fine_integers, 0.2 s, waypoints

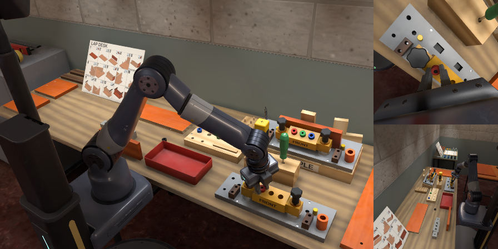R 286 -475 89, 26 0 -97, 84 -49 23, 20. Base. Camera -489 -814 899, 65 53 -55, 58 -81 -9
28601,-47474,8878,25799,15087,3430,2011,0,0,0

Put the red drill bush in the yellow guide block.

28608,-47521,8835,25807,15088,3406,1408,2,3,0
